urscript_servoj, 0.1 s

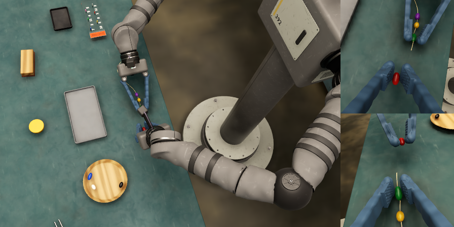R joints 48 34 -64 81 -82 59 -88, 557 -7 24, 2 88 -47, 100 -2 1, 10. L joints 89 37 -110 88 -76 51 -64, 579 78 55, 4 -56 -83, -100 -8 0, 10. Camera 752 478 1203, -22 -34 -92, -94 33 10
servoj([0.8293, 0.5912, -1.1087, 1.4213, -1.4354, 1.0321, -1.5415]) # right
rq_move(235) # right
servoj([1.5475, 0.6524, -1.9137, 1.5387, -1.3331, 0.8931, -1.1112]) # left
rq_move(234) # left

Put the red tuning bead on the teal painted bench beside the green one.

rq_move(241) # right
servoj([1.4950, 0.6261, -1.9034, 1.5378, -1.3266, 0.8802, -1.1875]) # left
rq_move(239) # left
